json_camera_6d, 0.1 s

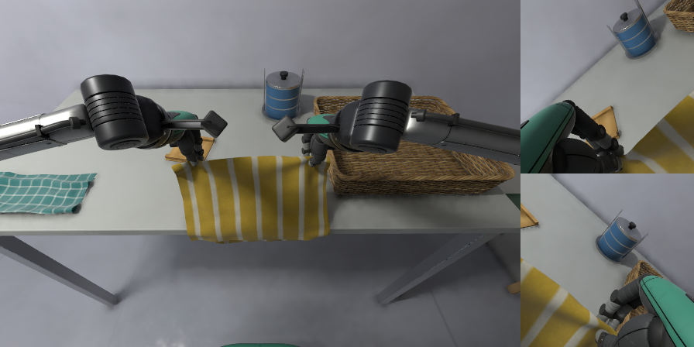R 107 -28 473, -1 59 81, -8 -80 59, 0, tips 15 41 123, 24 57 125, 6 57 124, -10 43 56, -22 42 51. L -136 -34 469, 0 59 81, -6 81 -59, 0, tips 17 -40 126, 26 -51 126, 8 -49 126, -10 -43 56, -22 -42 51. Base. Head 0 42. Camera 495, 0 -67 -74
{"right": {"position": [0.107, -0.028, 0.473], "rotation": [-0.997, 0.056, -0.058, -0.079, -0.805, 0.589], "gripper": 0.000, "thumb": [0.015, 0.041, 0.123], "index": [0.024, 0.057, 0.125], "middle": [0.006, 0.057, 0.124], "ring": [-0.010, 0.043, 0.056], "little": [-0.022, 0.042, 0.051]}, "left": {"position": [-0.136, -0.034, 0.469], "rotation": [0.998, 0.050, -0.038, -0.063, 0.807, -0.587], "gripper": 0.000, "thumb": [0.017, -0.040, 0.126], "index": [0.026, -0.051, 0.126], "middle": [0.008, -0.049, 0.126], "ring": [-0.010, -0.043, 0.056], "little": [-0.022, -0.042, 0.051]}, "base": [0.000, 0.000, 0.000], "head": [0.000, 0.733]}

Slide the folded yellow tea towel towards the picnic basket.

{"right": {"position": [0.107, -0.029, 0.474], "rotation": [-0.997, 0.055, -0.058, -0.079, -0.803, 0.590], "gripper": 0.000, "thumb": [0.017, 0.055, 0.117], "index": [0.022, 0.050, 0.123], "middle": [0.005, 0.050, 0.121], "ring": [-0.010, 0.042, 0.056], "little": [-0.021, 0.041, 0.051]}, "left": {"position": [-0.136, -0.034, 0.471], "rotation": [0.998, 0.050, -0.038, -0.063, 0.806, -0.589], "gripper": 0.000, "thumb": [0.018, -0.064, 0.117], "index": [0.021, -0.039, 0.122], "middle": [0.005, -0.039, 0.120], "ring": [-0.010, -0.043, 0.056], "little": [-0.022, -0.042, 0.051]}, "base": [0.000, 0.000, 0.000], "head": [0.001, 0.735]}
